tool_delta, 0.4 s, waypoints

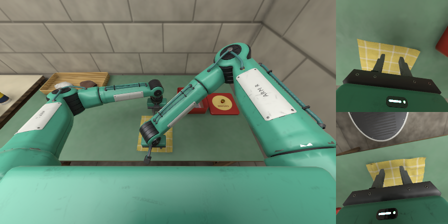R -65 607 199, 0 100 6, -100 0 0, 44. L -64 605 417, -1 100 -7, 100 1 0, 41. Base. Head 0 54. Camera 664, 0 81 58, 100 0 0

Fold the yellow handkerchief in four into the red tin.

R495497543499501501500 L505503545499501501500 B500500500
